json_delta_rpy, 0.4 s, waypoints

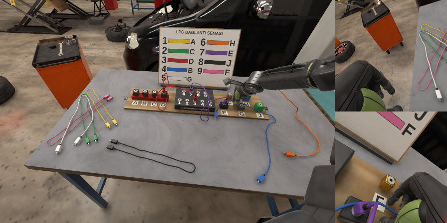R 564 -516 854, 0 1 -100, 86 -51 0, 11, tips 15 28 124, 15 66 125, 6 44 74, -10 40 66, -22 39 60. L 491 398 1035, 3 -16 -99, -98 -18 0, 12, tips 15 -28 124, 15 -65 125, 6 -44 74, -10 -40 66, -21 -39 60. Base. Head -16 45. Camera 100 -23 1377, 67 -20 -71, -28 -96 0

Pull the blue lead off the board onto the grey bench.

{"right": {"position": {"x": 0.1, "y": -0.1, "z": -2.6}, "rotation": {"roll": -0.1, "pitch": 0.0, "yaw": 0.0}, "grip": 0.11, "thumb": {"thumb_x": -0.6, "thumb_y": 2.1, "thumb_z": 0.0}, "index": {"index_x": -0.1, "index_y": -2.2, "index_z": 0.0}, "middle": {"middle_x": -0.1, "middle_y": 0.2, "middle_z": -0.5}, "ring": {"ring_x": 0.0, "ring_y": 0.8, "ring_z": -0.1}, "little": {"little_x": 0.2, "little_y": 0.0, "little_z": 0.1}}, "left": {"position": {"x": 0.2, "y": 0.1, "z": -0.2}, "index": {"index_x": -0.2, "index_y": -0.1, "index_z": -0.1}, "middle": {"middle_x": -0.1, "middle_y": -0.3, "middle_z": 0.2}, "ring": {"ring_x": -0.1, "ring_y": 0.1, "ring_z": -0.7}, "little": {"little_x": 0.3, "little_y": 0.0, "little_z": 0.1}}}
